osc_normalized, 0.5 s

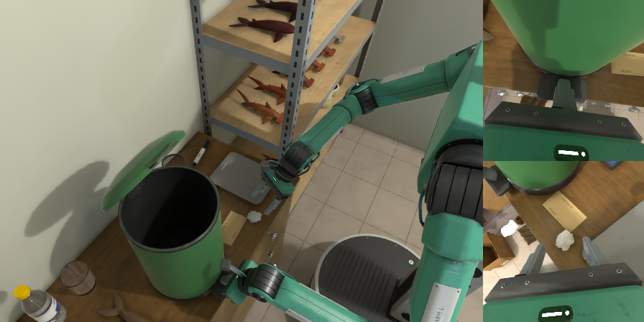R 516 216 87, 29 51 -81, 87 -49 0, 70. L 484 491 56, 61 -1 -79, -1 -100 0, 0. Camera 243 797 1079, 33 -54 -77, -85 -52 0

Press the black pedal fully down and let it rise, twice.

[0.001, 0.000, 0.000, 0.000, 0.000, 0.000, -0.27, 0.005, -0.003, 0.058, 0.000, 0.000, 0.000, 1.00]
